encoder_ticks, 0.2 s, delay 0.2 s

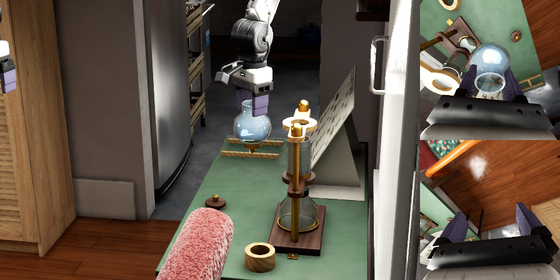R joints 65 11 -74 82 64 -97 67, 538 12 380, 0 0 -100, 0 -100 0, 94. L joints -20 107 -34 110 89 -33 -13, 273 571 309, -1 0 -100, -51 -86 1, 49. Torso joints 538. Base. Camera 1733 1199 845, -83 -42 -36, -44 90 -3
2787,2170,1211,2986,2775,943,2805,94,1819,3267,1656,3301,3063,1669,1904,49,538,0,0,2048

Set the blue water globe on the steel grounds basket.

2786,2169,1210,2986,2775,943,2805,94,1970,3396,1545,3339,3260,1653,1750,37,538,0,0,2048
